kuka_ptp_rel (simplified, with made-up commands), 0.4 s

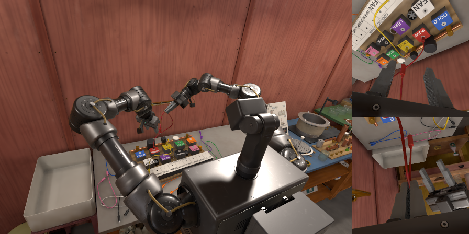R joints 111 18 -106 65 -34 51 77, 653 -8 377, -3 79 -61, -100 -5 -1, 3. L joints 123 26 -111 101 -53 13 118, 594 104 315, 32 -35 -88, 80 60 5, 46. Torso joints 719. Camera -231 407 922, 76 -41 -51, -43 -90 7

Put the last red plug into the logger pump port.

R: PTP_REL {A1 1.03, A2 -0.29, A3 -1.63, A4 0.10, A5 -0.52, A6 3.34, A7 -2.48}
R: GRIP(0.0)
L: PTP_REL {A1 -0.82, A2 -2.61, A3 0.31, A4 -4.26, A5 0.38, A6 2.79, A7 -4.18}
